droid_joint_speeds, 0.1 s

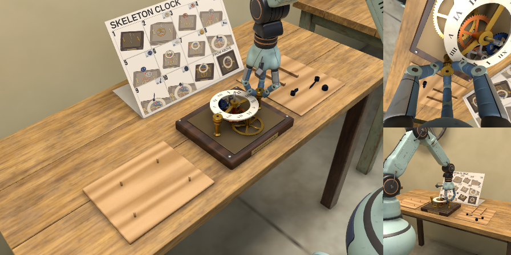R joints 29 27 106 7 39 -22, 402 -232 101, 1 0 -100, 98 -22 1, 19, tips 0 -17 146, 15 9 146, -15 9 146. Torso joints 249. Base. Camera 60 620 758, 42 -62 -66, -84 -54 -3

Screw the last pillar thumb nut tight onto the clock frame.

[0.02, -0.01, 0.02, 0.04, -0.03, 1.02, 0.97, 0.000, 0.000, 0.000, 0.000, 0.000, 0.000, 0.000, 0.000, 0.000, 0.000, 0.000, 0.000, 0.00]
